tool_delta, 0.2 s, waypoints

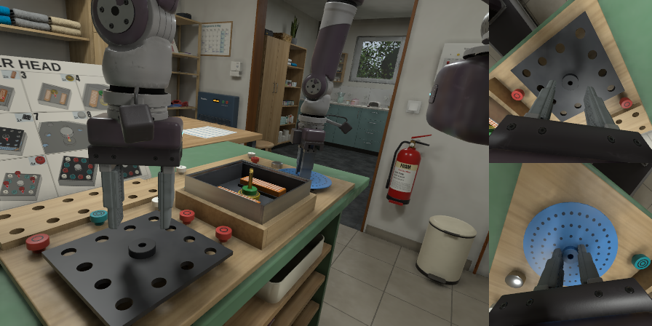R 179 222 710, -1 100 0, 9 0 -100, 27. L -114 173 316, 1 100 0, -99 1 -15, 49. Base. Camera 262, 3 28 96, 100 -9 0

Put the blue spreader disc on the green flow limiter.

R499501493500500500488 L500500500
